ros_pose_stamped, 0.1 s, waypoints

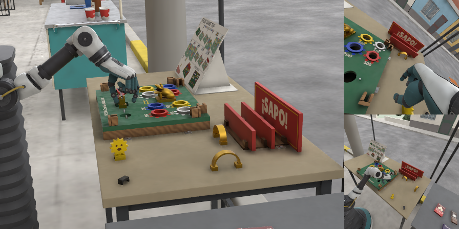R 489 -291 149, 0 0 -100, 97 -24 0, 24, tips 15 20 124, 16 73 125, 6 44 74, -10 40 66, -21 39 59. Base. Camera 306 -1834 600, 20 93 -31, 97 -22 -4
pose: {position: {x: 0.4886, y: -0.2907, z: 0.1488}, orientation: {x: 0.787, y: 0.617, z: 0.000, w: 0.001}}
gripper: {position: 0.0238}
thumb: {thumb_x: 0.0151, thumb_y: 0.0198, thumb_z: 0.1244}
index: {index_x: 0.0155, index_y: 0.0733, index_z: 0.1255}
middle: {middle_x: 0.0063, middle_y: 0.0437, middle_z: 0.0744}
ring: {ring_x: -0.0099, ring_y: 0.0403, ring_z: 0.0660}
little: {little_x: -0.0213, little_y: 0.0391, little_z: 0.0594}
base: {forward: 0.0000, left: 0.0000, turn_left: 0.000}

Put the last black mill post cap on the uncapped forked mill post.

pose: {position: {x: 0.4893, y: -0.2902, z: 0.1483}, orientation: {x: 0.789, y: 0.614, z: 0.002, w: 0.005}}
gripper: {position: 0.0232}
thumb: {thumb_x: 0.0154, thumb_y: 0.0198, thumb_z: 0.1245}
index: {index_x: 0.0155, index_y: 0.0734, index_z: 0.1255}
middle: {middle_x: 0.0062, middle_y: 0.0437, middle_z: 0.0732}
ring: {ring_x: -0.0100, ring_y: 0.0404, ring_z: 0.0652}
little: {little_x: -0.0206, little_y: 0.0391, little_z: 0.0587}
base: {forward: 0.0001, left: -0.0280, turn_left: -0.028}
